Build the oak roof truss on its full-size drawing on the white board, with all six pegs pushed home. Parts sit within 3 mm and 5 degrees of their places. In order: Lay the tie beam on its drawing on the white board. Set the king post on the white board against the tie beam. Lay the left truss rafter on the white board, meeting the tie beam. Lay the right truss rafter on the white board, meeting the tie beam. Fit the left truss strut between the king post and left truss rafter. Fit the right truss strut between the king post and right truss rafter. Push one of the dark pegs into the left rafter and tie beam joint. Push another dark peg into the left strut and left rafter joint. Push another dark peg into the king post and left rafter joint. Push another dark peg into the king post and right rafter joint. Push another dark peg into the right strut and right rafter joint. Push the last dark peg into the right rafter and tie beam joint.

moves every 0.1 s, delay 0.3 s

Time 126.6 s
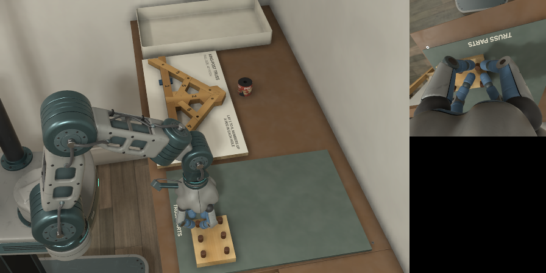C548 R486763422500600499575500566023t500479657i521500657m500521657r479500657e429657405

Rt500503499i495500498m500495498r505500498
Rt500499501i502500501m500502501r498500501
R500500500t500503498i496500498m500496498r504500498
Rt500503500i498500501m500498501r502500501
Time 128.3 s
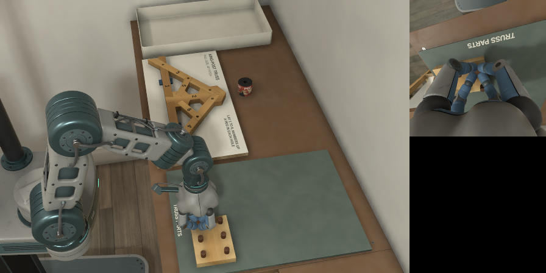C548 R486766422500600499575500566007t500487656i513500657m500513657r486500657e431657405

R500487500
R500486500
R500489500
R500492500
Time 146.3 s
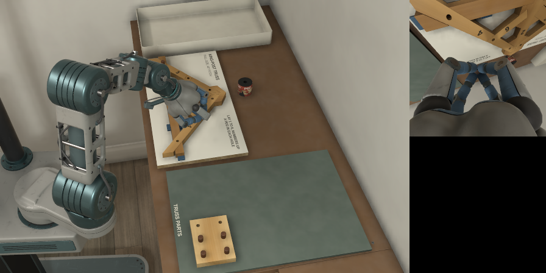C548 R487748504545584531557446562008t500485655i513500654m500512654r487500655e429656430

R491501553502498506500
R491501552498498509500
R493502548493499512500
R494502543489499513500
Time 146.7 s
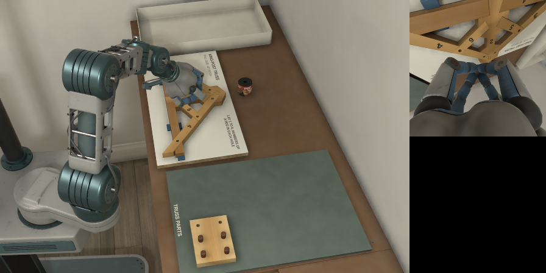C548 R483748527541583539557444560008t500485655i513500654m500512654r487500655e433659444

R495502540487499513500
R495503540486499513500
R495505540486499512500
R495507539486500511500
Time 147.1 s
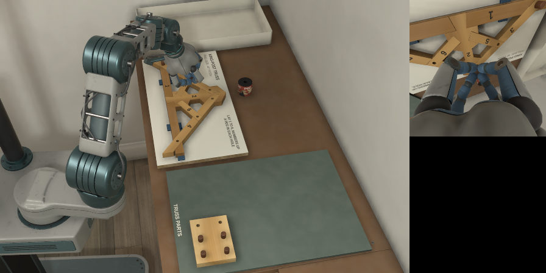C548 R479749549523593529565463566008t500485655i513500654m500512654r487500655e439665464

R495509534487500510500
R496511526489500508500
R499511515494500504500
R500511506498500501500
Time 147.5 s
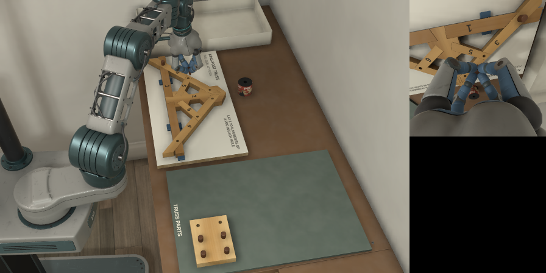C548 R477752565506599509569490572008t500485655i513500654m500512654r487500655e444677490

R501507500500500500500
R500505500
R500503500
hold
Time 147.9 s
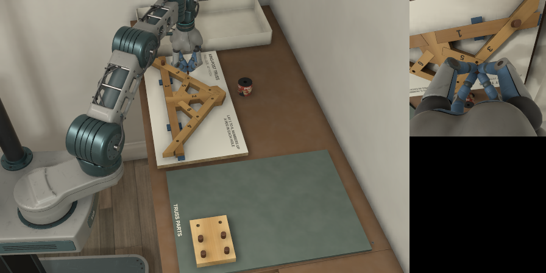C548 R476756571500600500569500573008t500485655i513500654m500512654r487500655e446687505

R501501499
hold
hold
hold
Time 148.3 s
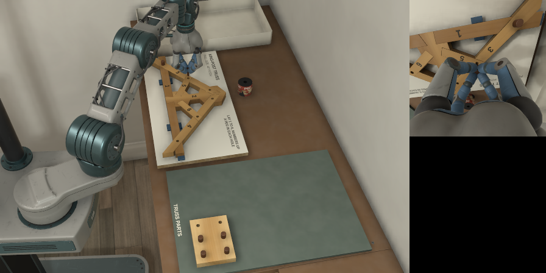C548 R476758571500600500569500573008t500485655i513500654m500512654r487500655e446687505

R499502500
R499504500
R499506499
R500507499
R500509500
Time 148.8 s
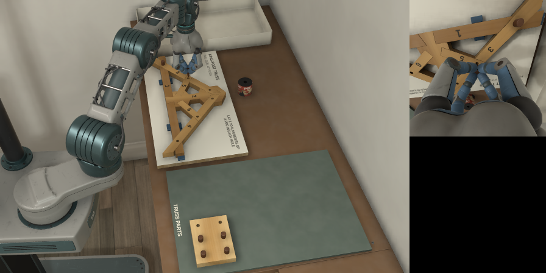C548 R476758571500600500569500572008t500485655i513500654m500512654r487500655e446688505

R500511500
R500510500
R500508500
R500506500
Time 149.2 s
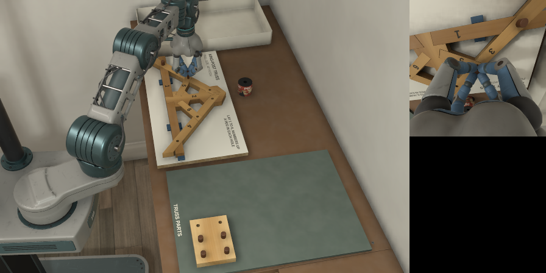C548 R476761571500600500569500572008t500485655i513500654m500512654r487500655e446688505

hold
hold
R500500500
hold
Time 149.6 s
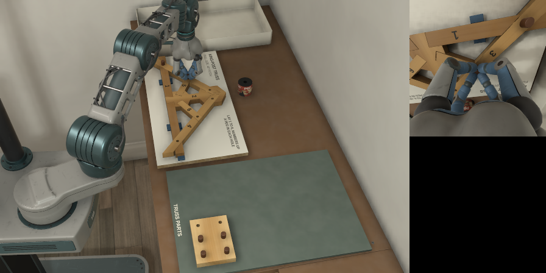C548 R476765571500600500569499572008t500486655i513500654m500512654r487500655e447689505

hold
Rt500511494i481500488m500482489r519500488
Rt500504498i493500497m500494497r507500497
Rt500499500i501500500m500501500r499500500
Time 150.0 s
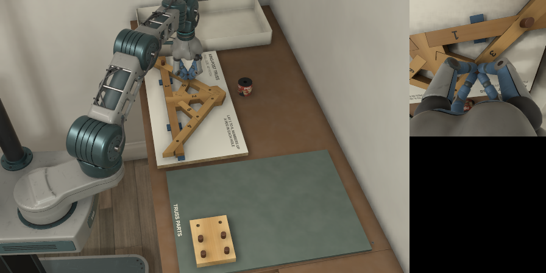C548 R476764571500600500569500572008t500486655i513500654m500512654r487500655e447689505

Rt500497500i503500500m500503500r497500500
Rt500495500i505500500m500505500r495500500
Rt500489501i512500501m500512501r489500501
Rt500490502i512500502m500513502r488500502
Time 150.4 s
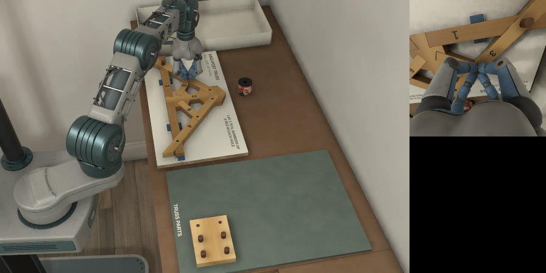C548 R476764571500600500569499573010t500485655i514500655m500513655r486500655e447689505

Rm500510502r491500502
hold
Rt500499501i502500501m500502501
Rt500499501r498500501
